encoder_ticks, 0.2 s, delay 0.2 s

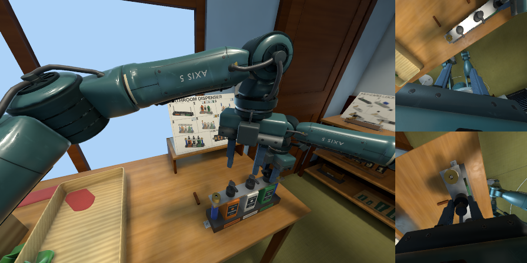R joints 97 61 -98 100 -88 88 119, 465 -323 165, 1 0 -100, -99 -15 -1, 32. L joints 113 -9 -79 78 -68 101 -120, 338 -135 346, -1 -1 -100, -51 -86 1, 44. Torso joints 390. Base. Camera 120 -10 547, 88 -9 -46, -11 -99 0
3151,2747,938,3183,1052,3045,3406,32,3337,1943,1149,2930,1273,3195,685,44,390,0,0,2048

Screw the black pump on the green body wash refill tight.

3139,2746,950,3183,1046,3051,3868,72,3337,1943,1149,2930,1273,3195,685,44,390,0,0,2048
